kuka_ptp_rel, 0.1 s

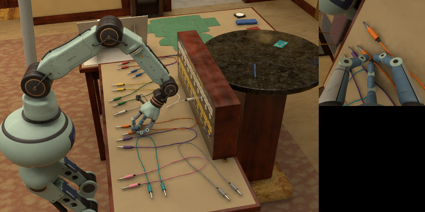R joints 6 45 94 -9 71 -10, 359 -85 15, -62 -10 -78, 77 12 -63, 13, tips 0 -16 147, 13 5 145, -13 5 145. Torso joints 278. Base. Camera 280 -1403 1085, 11 80 -58, 98 -17 -4

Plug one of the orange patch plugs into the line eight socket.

GRIP(17.5)
